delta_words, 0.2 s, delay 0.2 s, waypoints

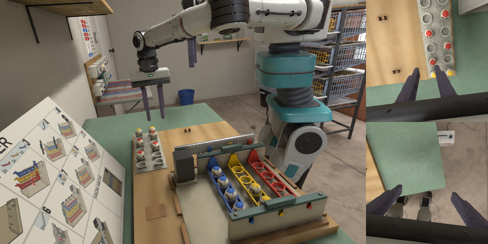R 39 150 1087, 0 100 0, 13 0 99, 128. L -121 281 733, 1 100 0, -98 1 -22, 39. Base. Camera 396, -3 39 92, 100 7 0

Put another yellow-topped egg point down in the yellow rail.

R right 1 away 1 tipaway 0 L left 26 down 28 away 34 cw 1 tipleft 1 B500500500
